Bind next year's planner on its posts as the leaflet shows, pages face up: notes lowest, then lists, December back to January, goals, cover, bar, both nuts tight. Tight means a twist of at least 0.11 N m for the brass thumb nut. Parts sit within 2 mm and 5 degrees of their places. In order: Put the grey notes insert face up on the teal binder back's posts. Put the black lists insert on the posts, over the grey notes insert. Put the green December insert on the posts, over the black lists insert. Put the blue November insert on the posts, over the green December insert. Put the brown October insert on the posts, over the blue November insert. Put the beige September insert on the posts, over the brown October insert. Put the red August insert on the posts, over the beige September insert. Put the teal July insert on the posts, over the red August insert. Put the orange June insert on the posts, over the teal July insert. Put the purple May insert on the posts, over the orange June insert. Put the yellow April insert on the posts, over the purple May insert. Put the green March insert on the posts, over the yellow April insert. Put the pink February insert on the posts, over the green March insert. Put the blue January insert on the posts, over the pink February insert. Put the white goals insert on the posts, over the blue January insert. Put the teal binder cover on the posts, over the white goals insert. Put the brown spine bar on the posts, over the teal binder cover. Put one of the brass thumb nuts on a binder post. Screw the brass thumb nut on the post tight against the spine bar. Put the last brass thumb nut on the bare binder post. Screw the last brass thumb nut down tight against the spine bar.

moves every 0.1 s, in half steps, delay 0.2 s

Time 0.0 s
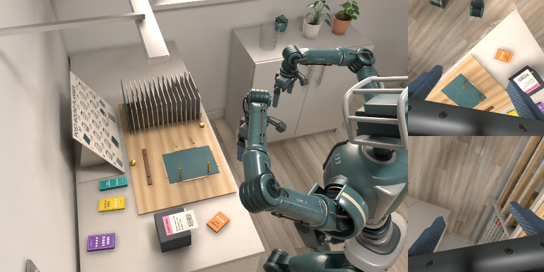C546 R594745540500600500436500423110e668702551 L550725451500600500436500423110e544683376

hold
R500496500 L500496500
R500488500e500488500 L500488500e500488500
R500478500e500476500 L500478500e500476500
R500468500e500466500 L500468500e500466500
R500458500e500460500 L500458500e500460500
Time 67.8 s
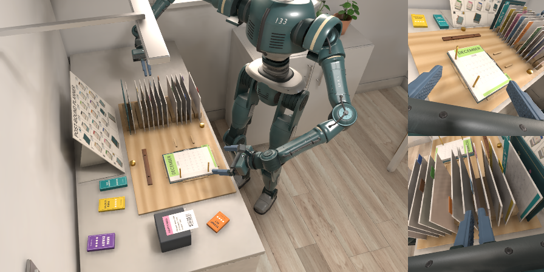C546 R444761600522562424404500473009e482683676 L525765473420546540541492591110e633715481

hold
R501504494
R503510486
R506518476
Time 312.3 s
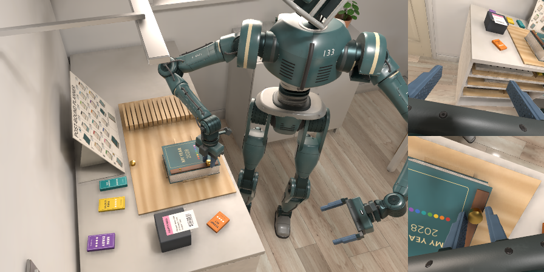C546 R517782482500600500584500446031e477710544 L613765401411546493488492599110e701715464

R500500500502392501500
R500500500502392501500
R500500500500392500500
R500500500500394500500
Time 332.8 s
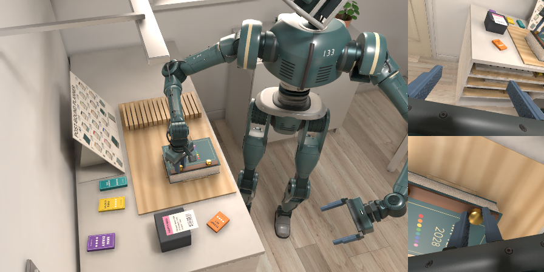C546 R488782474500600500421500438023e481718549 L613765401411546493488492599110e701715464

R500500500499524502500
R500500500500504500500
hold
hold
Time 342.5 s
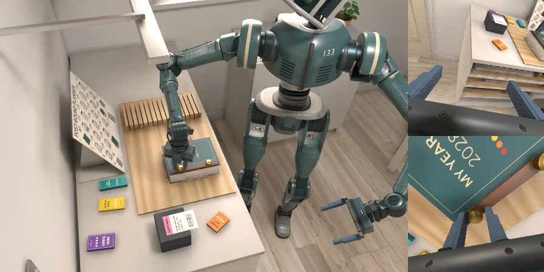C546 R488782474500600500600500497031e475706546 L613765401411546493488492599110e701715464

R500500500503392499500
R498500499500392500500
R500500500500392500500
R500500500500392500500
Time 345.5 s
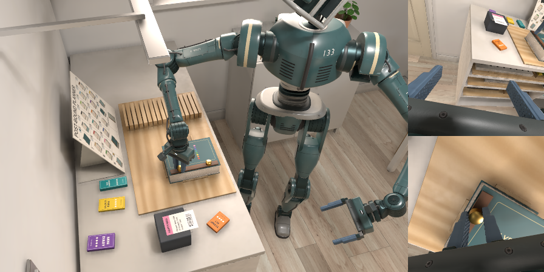C546 R488782474500600500428500569023e474702544 L613765401411546493488492599110e701715464

R502500501498610499500
R503500499498610499500
R503500499497610501500
R503500499497610501500
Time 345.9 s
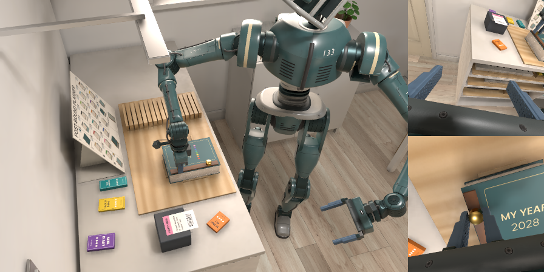C546 R488782474500600500498500600023e474703545 L613765401411546493488492599110e701715464

R503500499498610499500
R503500499498610499500
R501500498498610499500
R501500498497610501500
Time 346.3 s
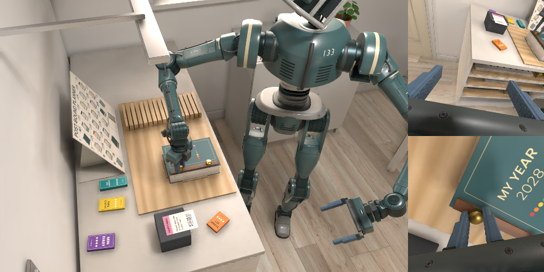C546 R488782474500600501570500571023e475705545 L613765401411546493488492599110e701715464

R501500498497610501500
R501500496497610501500
R501500498497610501500e501504503
R501500498497610501500
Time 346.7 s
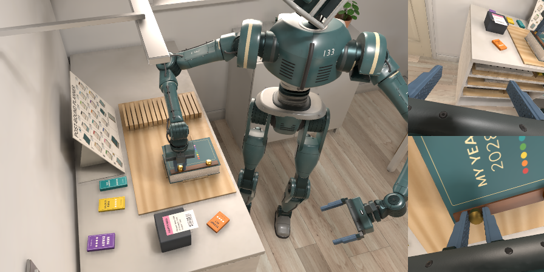C546 R488782474500600501600500499023e476707546 L613765401411546493488492599110e701715464

R499500497497610501500
R499500497497612501500
R499500497497610501500
R499500497497610501500
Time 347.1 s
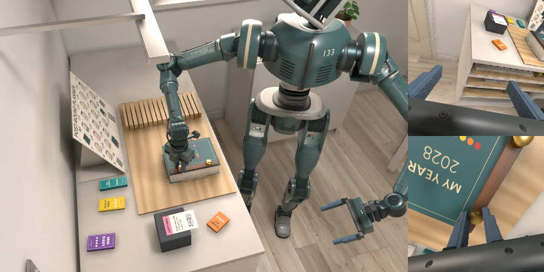C546 R488782474500600500561500421023e477709547 L613765401411546493488492599110e701715464

R499500497497610501500
R499500497497610501500
R498500499497610501500
R498500499497610501500
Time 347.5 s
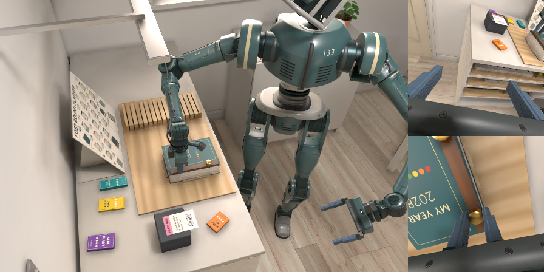C546 R488782474500600500496500400023e478713547 L613765401411546493488492599110e701715464

R498500499497610501500
R500500500497610501500
R500502500497604501510e513520505
R500502500499566502508
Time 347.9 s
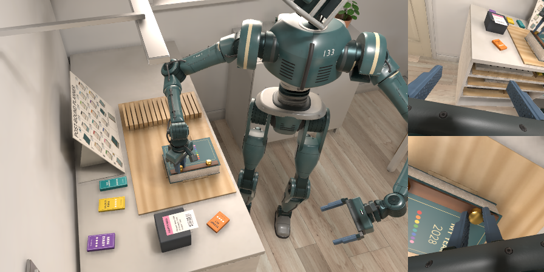C546 R488782474500600500426500433023e481718548 L613765401411546493488492599110e701715464

R500502500500526500500
hold
hold
hold
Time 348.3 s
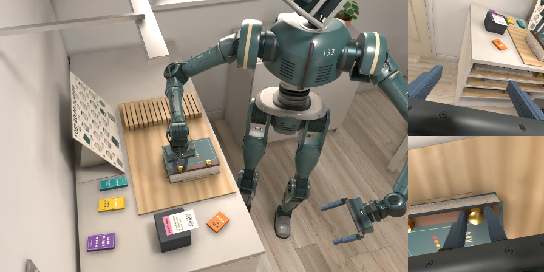C546 R488782474500600500405500467031e482720549 L613765401411546493488492599110e701715464

R500498500499484502500
R500498500499466502500
R500498500500436500500
R500500500503408499500
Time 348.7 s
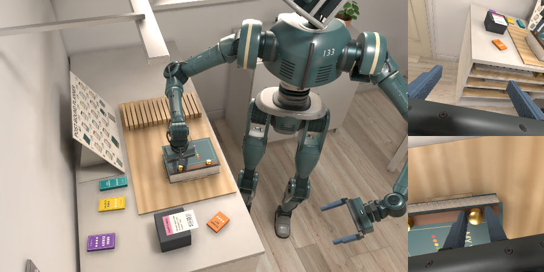C546 R488782474499600500410499457031e482719549 L613765401411546493488492599110e701715464

R500500500502394501500
R500500500500394500500
R500500500501394498500
R500500500503392499500
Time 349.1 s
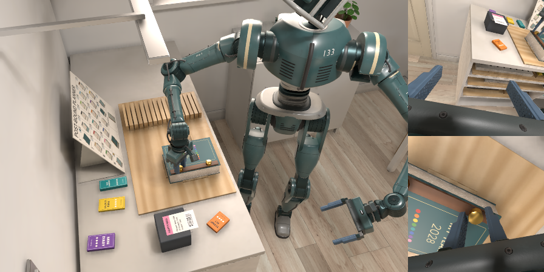C546 R488782474499600500460499408031e479714548 L613765401411546493488492599110e701715464

R500500500502392501500
R500500500500392500500
R500498500500392500500
R500500500502392501500
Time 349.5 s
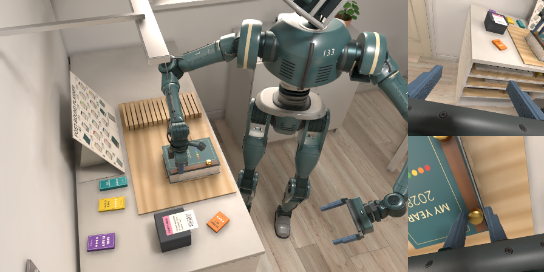C546 R488782474500600500536500407031e477710547 L613765401411546493488492599110e701715464

R500500500502394501500
R500500500503394499500
R500498500503392499500
R500500500502392501500
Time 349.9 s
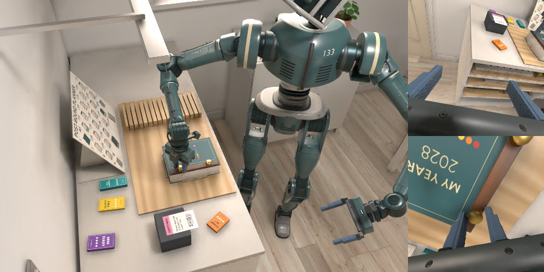C546 R488782474500600500591500459031e476707546 L613765401411546493488492599110e701715464

R500500500500392500500
R500500500500392500500
R500500500502392501500
R500500500502394501500
